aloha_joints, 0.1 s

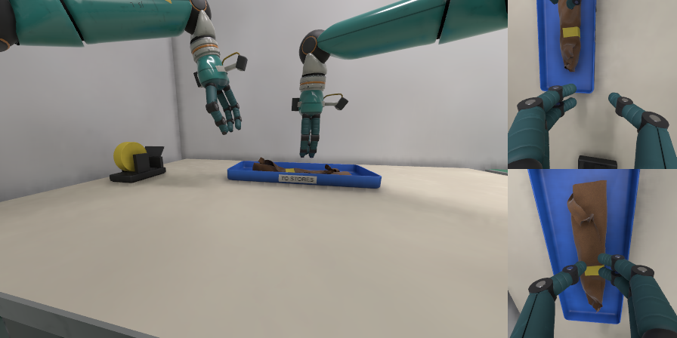R joints 120 53 -77 74 93 -90 -120, 639 -153 80, 10 -1 -100, -97 22 -10, 16, tips 0 -17 145, 12 16 147, -12 16 146. L joints 114 47 -53 76 -88 95 -140, 609 51 142, 7 -27 -96, -96 25 -14, 46, tips 0 32 146, 12 -31 147, -12 -31 147. Torso joints 347. Base. Head -1 12. Camera 184 -1 122, 98 -2 -20, -2 -100 0
[1.992, 0.812, -0.927, 1.327, -1.532, 1.657, -2.446, 0.37, 0.000, 0.032, 0.146, 0.012, -0.031, 0.147, -0.012, -0.031, 0.147, 2.097, 0.930, -1.341, 1.289, 1.625, -1.562, -2.096, 0.13, 0.000, -0.017, 0.145, 0.012, 0.016, 0.147, -0.012, 0.016, 0.146, 0.347, 0.000, 0.000, 0.000, -0.019, 0.202]

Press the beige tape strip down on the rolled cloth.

[2.033, 0.807, -0.964, 1.311, -1.565, 1.705, -2.446, 0.37, 0.000, 0.033, 0.146, 0.012, -0.032, 0.146, -0.012, -0.032, 0.147, 2.105, 0.826, -1.373, 1.162, 1.654, -1.552, -2.123, 0.07, 0.000, -0.012, 0.143, 0.012, 0.012, 0.145, -0.012, 0.013, 0.145, 0.346, 0.000, 0.000, 0.000, -0.018, 0.202]
